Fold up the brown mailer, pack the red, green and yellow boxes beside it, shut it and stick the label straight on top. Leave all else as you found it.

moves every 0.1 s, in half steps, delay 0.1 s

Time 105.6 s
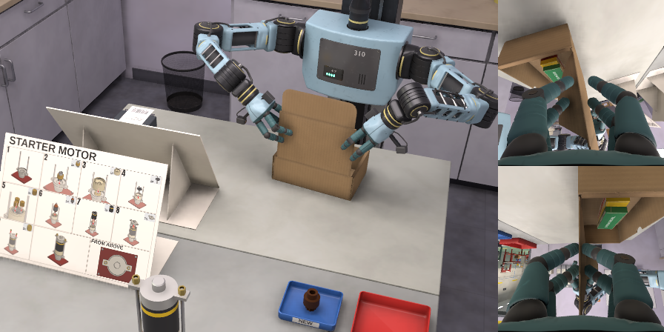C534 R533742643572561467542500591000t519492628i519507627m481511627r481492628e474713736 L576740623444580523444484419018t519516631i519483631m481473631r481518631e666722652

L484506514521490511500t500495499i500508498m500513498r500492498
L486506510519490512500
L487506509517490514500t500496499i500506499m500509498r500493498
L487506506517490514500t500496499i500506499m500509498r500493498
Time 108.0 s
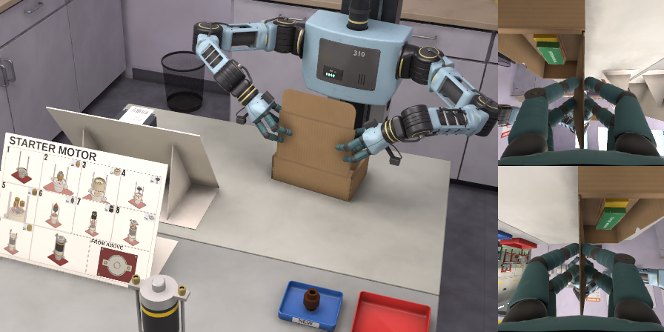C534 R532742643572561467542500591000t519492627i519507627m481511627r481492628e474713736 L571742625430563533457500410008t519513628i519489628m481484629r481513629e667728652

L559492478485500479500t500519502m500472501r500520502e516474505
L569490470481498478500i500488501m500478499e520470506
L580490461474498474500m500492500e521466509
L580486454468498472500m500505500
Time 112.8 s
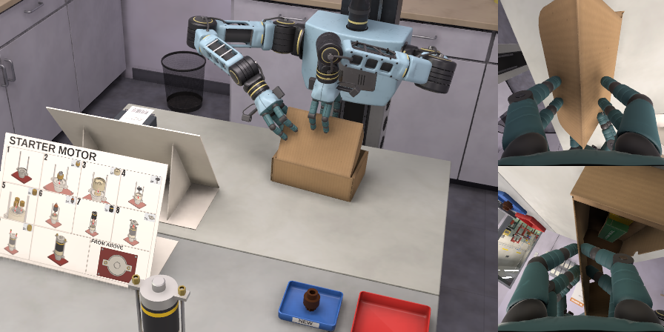C534 R536745650561557444538541583000t518491628i519506627m481513627r481495628e469714750 L559734650504600507457509410054t519535631i519465631m481464631r481535631e630698653

R503498502498500499500t500511495i500485492m500482490r500513493
R500500500492496502500t500504498i500494497m500493497r500505498 L507498512487496509500
R498504499484492506500t500499500i500501500m500501500r500499500 L512494522474490514500
R492504502486494507500t500497500i500503500m500503500r500497500 L514492523474490514500i500501500
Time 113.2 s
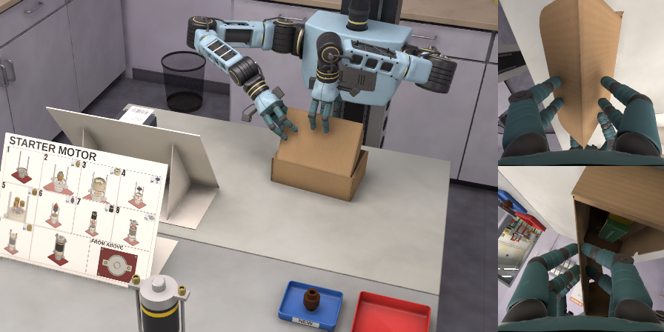C534 R536745650561555443537544582001t518490628i519507628m481514627r481493628e469715750 L559734651502600503458503409054t519535631i519465632m481466631r481535631e633697653

R487502509491498511500t500495500i500504500m500505500r500496500 L511494516482492510500
R476500515501504513500t500482502i500521502m500519503r500478502
R464498522505508518500t500478503i500528502m500528503r500470502 Li500499500m500499500
R453494529506512520500i500522502m500529502r500477502
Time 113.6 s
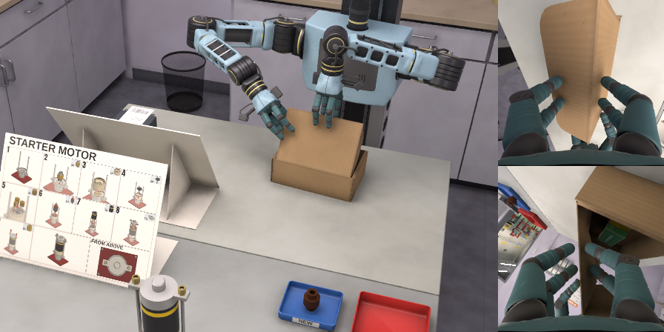C534 R533745651558556442534548581022t518480629i519518629m481525629r481482630e469715752 L560733653498600495462494408053t519535631i519466631m481466631r481535631e636696653

R440492535503514525500t500490501i500512501m500521500
R427490536501518532500m500504500 Li500499500m500499500
R417492533501520536500t500498500m500492500 L502500501
R427498503512518529500m500488501e503476507
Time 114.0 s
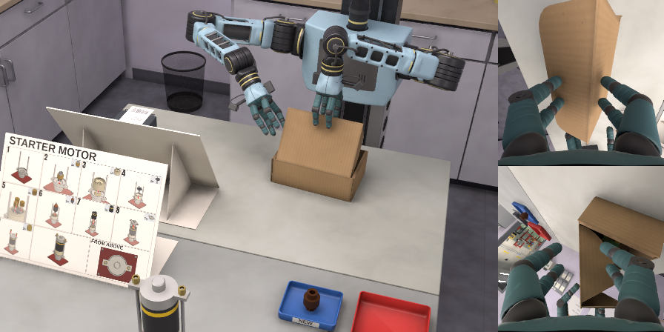C534 R523744656545564438533552579053t518466631i519534631m481547630r481465631e468713759 L560733653498600495462494408054t519535631i519465631m481465631r481535631e636696653

R443508466526514519500t500499500i500501500 Li500499500m500499500
R460516436538510508500
R468520420544508502500
R475522417545508500500
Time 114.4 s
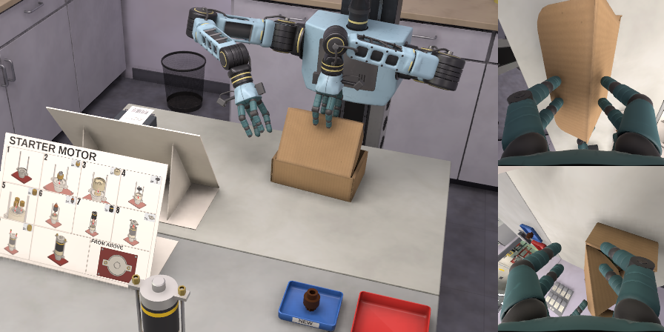C534 R513746650534578447535542584054t518465631i519535631m481536631r481465631e470709752 L560733653498600495462494408056t519535631i519464631m481464631r481535631e636696653

R482524417544506502500
R496526417543506506500
R511528417543506511500 Li500501500m500501500
R532534416542506515500
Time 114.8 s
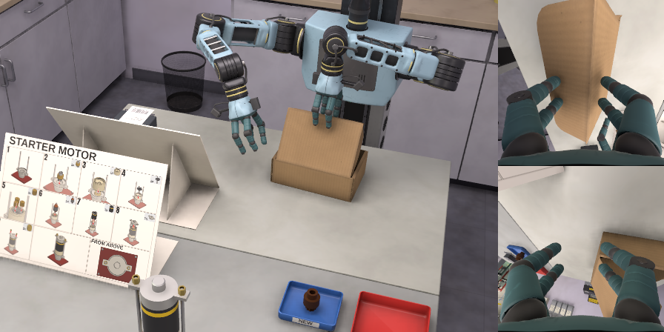C534 R510751637531589466536522591055t518465631i519535631m481536631r481465631e479706731 L560733653498600495462494408056t519535631i519463631m481464631r481535631e636696653

R550538418539506518500
R576544430528506516500 Li500502500
R598548444517504511500 Lm500502500
R612550458
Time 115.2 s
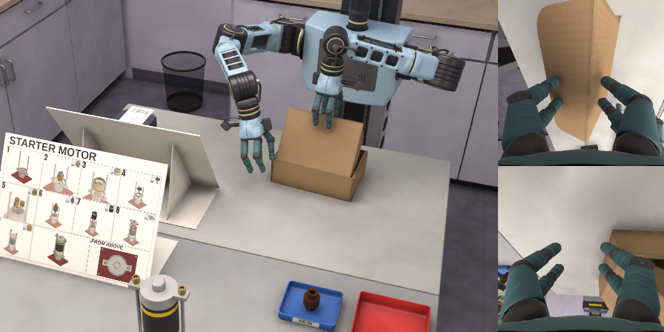C534 R519757626523596483538508592055t518465631i519535631m481536631r481465631e496707712 L560733652498600495462495408056t519535631i519464631m481464631r481535631e636696653

R616550467
R588536478
R553522489500500500500
R522508495
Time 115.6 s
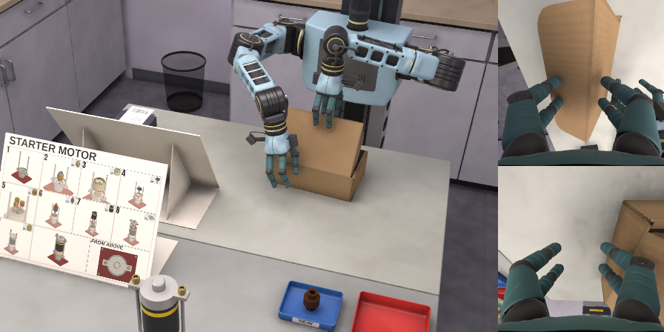C534 R534764621522596484538507592055t518465631i519535631m481536631r481465631e505710705 L560733652498600495462494408055t519535631i519464631m481464631r481535631e636696653

hold
hold
Li500502500
R502500504
R510502511499500502500 L501504503494500501500m500501501
